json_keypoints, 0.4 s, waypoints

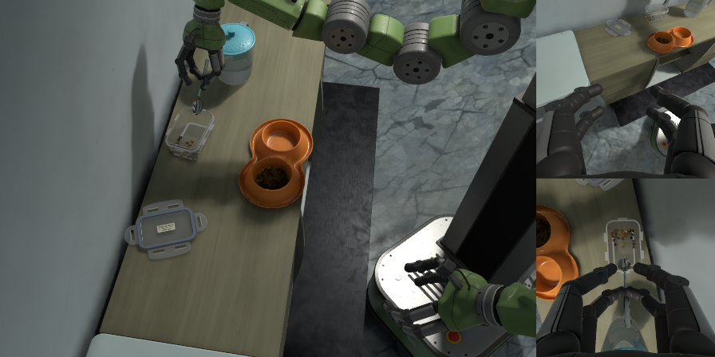R 544 -599 152, 33 15 -93, 54 -84 6, 22, tips 18 -19 146, 18 19 147, -18 6 143, -18 -7 142. L 560 99 227, 25 -68 -69, -94 -34 -1, 64, tips 18 40 147, 18 -40 147, -18 -40 146, -18 40 146. Camera 969 273 1128, -33 -46 -82, -81 59 0
{"right": {"points": [504.6, -616.7, 263.7, 532.8, -581.2, 150.6, 555.5, -616.2, 153.0], "thumb": [18.4, -19.0, 146.5], "index": [18.4, 18.8, 146.7], "middle": [-18.4, 6.0, 142.6], "ring": [-18.4, -6.6, 142.3]}, "left": {"points": [529.7, 181.0, 309.7, 520.3, 85.0, 226.7, 599.8, 113.7, 227.6], "thumb": [18.4, 40.3, 146.7], "index": [18.4, -40.2, 146.6], "middle": [-18.4, -40.3, 146.4], "ring": [-18.4, 40.3, 146.3]}}

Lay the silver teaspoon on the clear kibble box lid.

{"right": {"points": [504.6, -615.3, 263.9, 533.0, -580.5, 150.7, 555.6, -615.4, 153.3], "thumb": [18.4, -19.1, 147.0], "index": [18.4, 19.2, 147.0], "middle": [-18.4, -12.4, 131.7], "ring": [-18.4, 11.8, 131.5]}, "left": {"points": [529.8, 182.4, 309.2, 520.6, 86.4, 226.4, 599.6, 114.9, 227.1], "thumb": [18.4, 39.8, 146.7], "index": [18.4, -40.5, 146.6], "middle": [-18.4, -40.9, 146.4], "ring": [-18.4, 40.9, 146.3]}}
